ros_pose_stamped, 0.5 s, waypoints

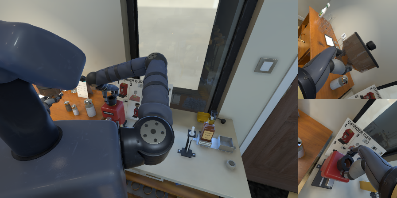R 581 -96 235, 0 0 -100, 80 -60 0, 52, tips 16 13 124, 23 80 125, 6 81 125, -10 40 63, -21 39 57. L 589 173 303, 75 -66 -4, -66 -75 4, 18, tips 18 -38 124, 24 -80 129, 3 -63 127, -13 -113 120, -31 -111 98. Base. Camera -162 -162 763, 78 -18 -59, -23 -97 0
right_pose: {position: {x: 0.5812, y: -0.0962, z: 0.2354}, orientation: {x: 0.894, y: 0.449, z: -0.002, w: 0.001}}
right_gripper: {position: 0.0518}
right_thumb: {thumb_x: 0.0155, thumb_y: 0.0135, thumb_z: 0.1242}
right_index: {index_x: 0.0234, index_y: 0.0799, index_z: 0.1252}
right_middle: {middle_x: 0.0055, middle_y: 0.0806, middle_z: 0.1247}
right_ring: {ring_x: -0.0099, ring_y: 0.0400, ring_z: 0.0630}
right_little: {little_x: -0.0213, little_y: 0.0391, little_z: 0.0565}
left_pose: {position: {x: 0.5888, y: 0.1730, z: 0.3032}, orientation: {x: 0.682, y: -0.239, z: 0.642, w: 0.258}}
left_gripper: {position: 0.0183}
left_thumb: {thumb_x: 0.0178, thumb_y: -0.0383, thumb_z: 0.1240}
left_index: {index_x: 0.0238, index_y: -0.0799, index_z: 0.1288}
left_middle: {middle_x: 0.0028, middle_y: -0.0633, middle_z: 0.1272}
left_ring: {ring_x: -0.0135, ring_y: -0.1128, ring_z: 0.1196}
left_little: {little_x: -0.0308, little_y: -0.1106, little_z: 0.0981}
base: {forward: 0.0000, left: 0.0000, turn_left: 0.000}

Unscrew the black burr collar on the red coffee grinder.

right_pose: {position: {x: 0.5807, y: -0.0971, z: 0.2356}, orientation: {x: 0.576, y: 0.818, z: -0.001, w: -0.004}}
right_gripper: {position: 0.0371}
right_thumb: {thumb_x: 0.0167, thumb_y: 0.0462, thumb_z: 0.1164}
right_index: {index_x: 0.0225, index_y: 0.0625, index_z: 0.1224}
right_middle: {middle_x: 0.0055, middle_y: 0.0641, middle_z: 0.1210}
right_ring: {ring_x: -0.0098, ring_y: 0.0400, ring_z: 0.0581}
right_little: {little_x: -0.0209, little_y: 0.0399, little_z: 0.0527}
left_pose: {position: {x: 0.5889, y: 0.1726, z: 0.3034}, orientation: {x: 0.682, y: -0.239, z: 0.642, w: 0.257}}
left_gripper: {position: 0.0032}
left_thumb: {thumb_x: 0.0206, thumb_y: -0.0568, thumb_z: 0.1177}
left_index: {index_x: 0.0224, index_y: -0.0687, index_z: 0.1282}
left_middle: {middle_x: 0.0031, middle_y: -0.0589, middle_z: 0.1261}
left_ring: {ring_x: -0.0135, ring_y: -0.1129, ring_z: 0.1195}
left_little: {little_x: -0.0311, little_y: -0.1118, little_z: 0.0971}
